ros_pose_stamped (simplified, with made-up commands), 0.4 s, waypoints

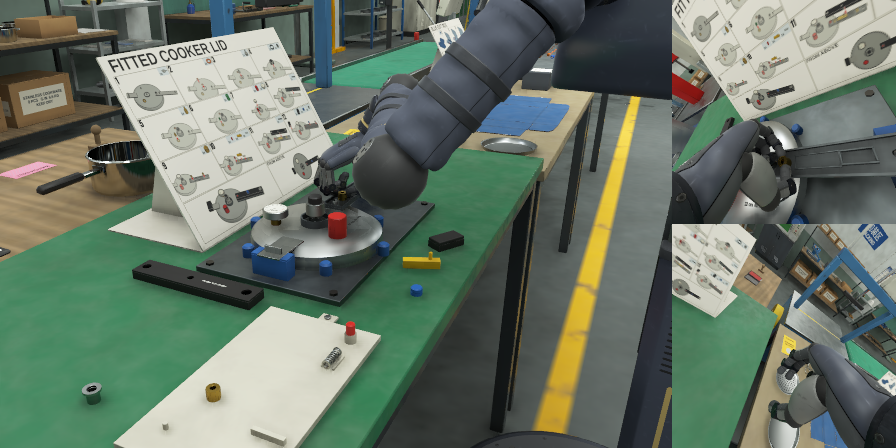R 420 -436 312, 0 0 -100, 100 0 0, 40, tips 15 19 124, 24 75 125, 6 74 125, -10 40 66, -21 39 60. L 465 138 53, 0 -1 -100, -84 -54 1, 4, tips 18 -32 106, 18 -59 108, 7 -43 73, -10 -40 66, -21 -39 59. Camera -139 1005 457, 53 -75 -39, -82 -58 -1
right_pose: {position: {x: 0.4196, y: -0.4361, z: 0.3116}, orientation: {x: 0.707, y: 0.707, z: 0.001, w: 0.002}}
right_gripper: {position: 0.0401}
right_thumb: {thumb_x: 0.0150, thumb_y: 0.0192, thumb_z: 0.1243}
right_index: {index_x: 0.0240, index_y: 0.0745, index_z: 0.1255}
right_middle: {middle_x: 0.0058, middle_y: 0.0742, middle_z: 0.1252}
right_ring: {ring_x: -0.0096, ring_y: 0.0400, ring_z: 0.0659}
right_little: {little_x: -0.0211, little_y: 0.0388, little_z: 0.0597}
left_pose: {position: {x: 0.4646, y: 0.1381, z: 0.0528}, orientation: {x: 0.876, y: -0.482, z: 0.001, w: 0.003}}
left_gripper: {position: 0.0043}
left_thumb: {thumb_x: 0.0178, thumb_y: -0.0317, thumb_z: 0.1058}
left_index: {index_x: 0.0185, index_y: -0.0586, index_z: 0.1075}
left_middle: {middle_x: 0.0067, middle_y: -0.0435, middle_z: 0.0732}
left_ring: {ring_x: -0.0098, ring_y: -0.0403, ring_z: 0.0655}
left_little: {little_x: -0.0213, little_y: -0.0389, little_z: 0.0590}

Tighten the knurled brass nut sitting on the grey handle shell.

right_pose: {position: {x: 0.4190, y: -0.4362, z: 0.3117}, orientation: {x: 0.707, y: 0.707, z: 0.001, w: 0.002}}
right_gripper: {position: 0.0407}
right_thumb: {thumb_x: 0.0152, thumb_y: 0.0188, thumb_z: 0.1243}
right_ring: {ring_x: -0.0097, ring_y: 0.0400, ring_z: 0.0654}
right_little: {little_x: -0.0208, little_y: 0.0388, little_z: 0.0597}
left_pose: {position: {x: 0.4648, y: 0.1373, z: 0.0527}, orientation: {x: 0.838, y: -0.546, z: 0.000, w: 0.003}}
left_gripper: {position: 0.0004}
left_thumb: {thumb_x: 0.0179, thumb_y: -0.0357, thumb_z: 0.1047}
left_index: {index_x: 0.0193, index_y: -0.0543, index_z: 0.1059}
left_middle: {middle_x: 0.0067, middle_y: -0.0435, middle_z: 0.0680}
left_ring: {ring_x: -0.0098, ring_y: -0.0402, ring_z: 0.0612}
left_little: {little_x: -0.0203, little_y: -0.0399, little_z: 0.0541}
